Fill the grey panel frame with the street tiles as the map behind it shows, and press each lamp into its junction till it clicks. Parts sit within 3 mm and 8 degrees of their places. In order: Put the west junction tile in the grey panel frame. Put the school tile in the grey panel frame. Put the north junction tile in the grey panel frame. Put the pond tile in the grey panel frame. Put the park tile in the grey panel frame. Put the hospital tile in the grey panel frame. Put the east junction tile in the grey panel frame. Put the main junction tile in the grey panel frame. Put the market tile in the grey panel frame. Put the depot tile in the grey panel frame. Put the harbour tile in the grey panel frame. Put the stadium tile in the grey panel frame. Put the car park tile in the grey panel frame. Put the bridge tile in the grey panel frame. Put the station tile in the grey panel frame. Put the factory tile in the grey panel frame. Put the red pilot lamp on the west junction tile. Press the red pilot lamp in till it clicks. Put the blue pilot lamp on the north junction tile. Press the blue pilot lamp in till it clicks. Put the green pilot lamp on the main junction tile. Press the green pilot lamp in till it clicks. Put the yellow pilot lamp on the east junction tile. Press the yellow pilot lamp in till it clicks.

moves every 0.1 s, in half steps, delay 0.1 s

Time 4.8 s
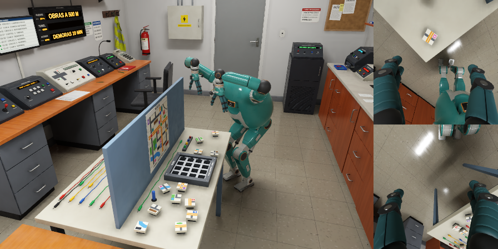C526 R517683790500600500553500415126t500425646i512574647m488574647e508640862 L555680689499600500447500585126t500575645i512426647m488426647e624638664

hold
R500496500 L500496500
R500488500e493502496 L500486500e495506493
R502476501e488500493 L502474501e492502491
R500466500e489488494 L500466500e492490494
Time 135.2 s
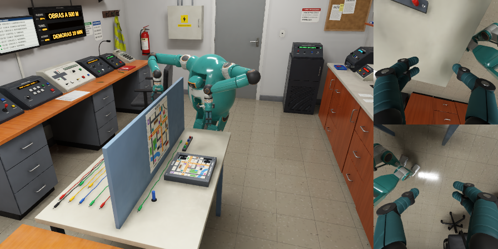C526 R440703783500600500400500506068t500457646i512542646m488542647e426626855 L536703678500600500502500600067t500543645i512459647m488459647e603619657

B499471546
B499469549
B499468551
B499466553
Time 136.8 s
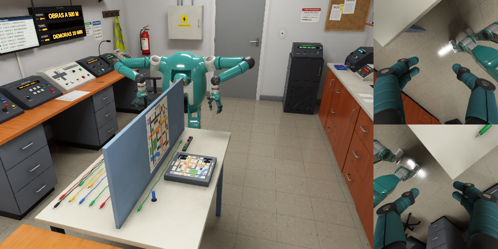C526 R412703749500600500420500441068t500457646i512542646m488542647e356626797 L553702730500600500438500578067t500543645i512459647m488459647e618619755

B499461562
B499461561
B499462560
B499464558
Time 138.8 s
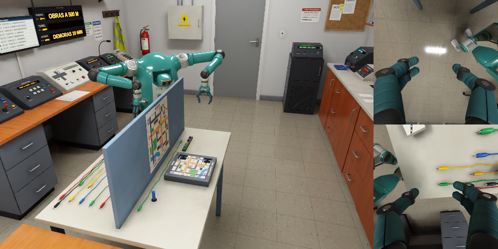C526 R410703709500600500469500405068t500457646i512542646m488542647e338626713 L536703775500600500404500528067t500543645i512459647m488459647e573619836

hold
hold
hold
hold
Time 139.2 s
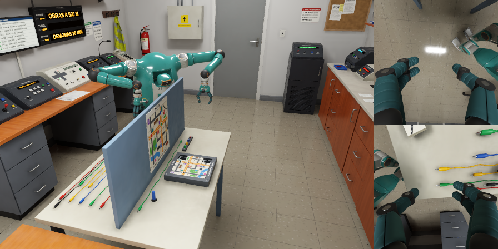C526 R411703709500600500469500405068t500457646i512542646m488542647e338626713 L537703776500600500404500527067t500543645i512459647m488459647e573619836

R492506473500506500500 L479502484500498500500
R486512442500514500500 L455506465500496500500
R477518408500522500500 L428510443500494500500
R471520385497526501500 L411510429500492500500
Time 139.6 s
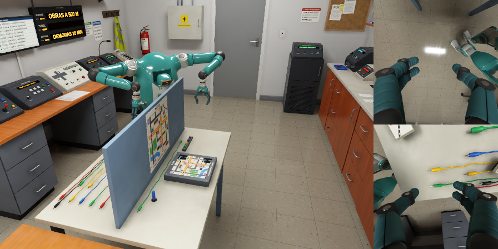C526 R409705701500600500462500407068t500457646i512542646m488542647e337626713 L530703771500600500403500525067t500543645i512459647m488459647e573621830

R468522374497530501500 L401512422498492499500e473540365
R467522371498530499500 L399512421499492497500e459536365
R466524373497530501500 L398512423500492500500e447534371
R469524376497530501500 L398512423500492500500
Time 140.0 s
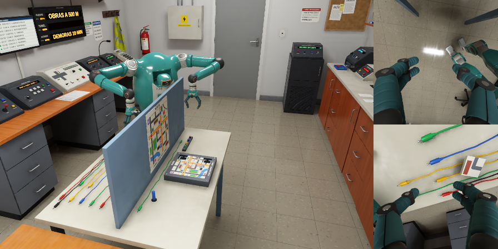C526 R402710674500600500443500418068t500457646i512542646m488542647e339629712 L509706755501600500402501520067t500543645i512459647m488459647e567630803

R474522393499526502500 L400514424500492500500
R478518413497520501500 L401512422498492499500
R487518448497512501500 L398512423497492501500
R493516478 L398512423497492501500
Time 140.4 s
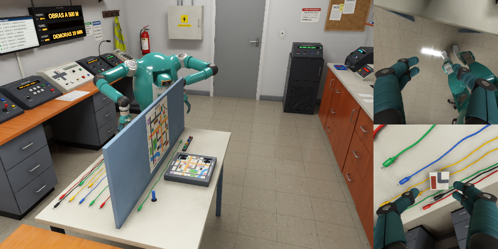C526 R396714653499600499430499429068t500457646i512542646m488542647e347635707 L488709738502600501401501513067t500543645i512459647m488459647e552636779

R498508495 L400512424498492499500
L400512424498492499500
R502500501 L398512423497492501500
L402512425499492502500
